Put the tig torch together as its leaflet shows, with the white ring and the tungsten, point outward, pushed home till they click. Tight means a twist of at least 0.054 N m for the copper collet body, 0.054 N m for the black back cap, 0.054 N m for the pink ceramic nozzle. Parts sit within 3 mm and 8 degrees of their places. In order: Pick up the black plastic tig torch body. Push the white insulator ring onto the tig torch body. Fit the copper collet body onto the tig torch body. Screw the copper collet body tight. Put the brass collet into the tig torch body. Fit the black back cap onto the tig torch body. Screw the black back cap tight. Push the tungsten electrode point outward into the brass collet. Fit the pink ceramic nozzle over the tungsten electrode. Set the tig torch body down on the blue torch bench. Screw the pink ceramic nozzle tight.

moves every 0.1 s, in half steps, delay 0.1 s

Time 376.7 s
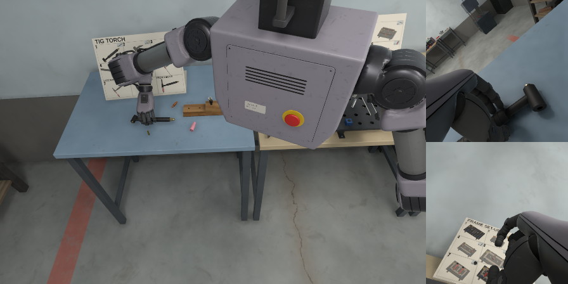C551 R642692465475557578516423562018t516523609i523569610m505544574r489540566l473538559e623671338 L404732476500600501508499600027t515475624i522433625m505433625r487433622l468433609e417636440

Lt500497500i499505500m500505500r500505500l501505500
Lt500497500i499505500m500505500r500505500l501505500
Lt499497500i499506500m500505500r500505500l501505500
Lt499500500i500501500m500501500r501506500l501505500
Lt501484495i499508497m500503498r500503499
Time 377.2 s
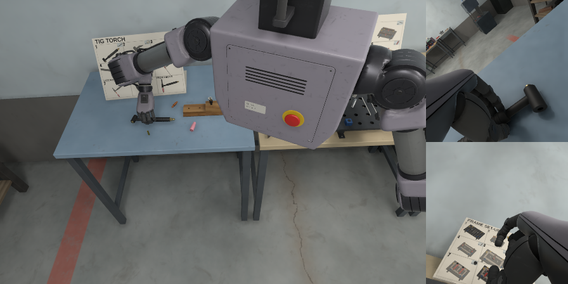C551 R642692465475557578516423562018t516523609i523569610m505544574r489540566l473538559e623671338 L404732476500600501508500600018t515473624i522440626m505440626r488440622l469440609e417636440

Lt504468487i499515493m500507496r500505498
Lt506458480i498521491m500510495r501507497
L499490502i498521490r500506498
L497476501i498523490m500512495l500502500
L497464501r501507497
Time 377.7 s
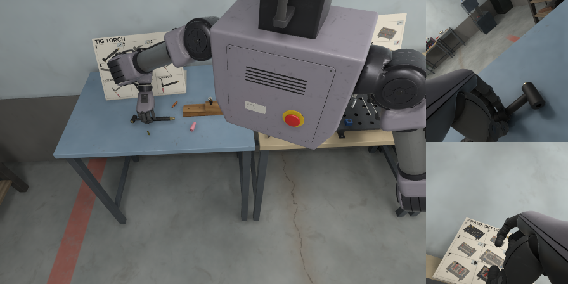C551 R642692465475557578516423562018t516523609i523569610m505544574r489540566l473538559e623671338 L404731477500600501508499600015t516469624i522440625m505440625r488441622l470443609e417636441

L500458500
L501460498
L500468500
L500482500
L500494500
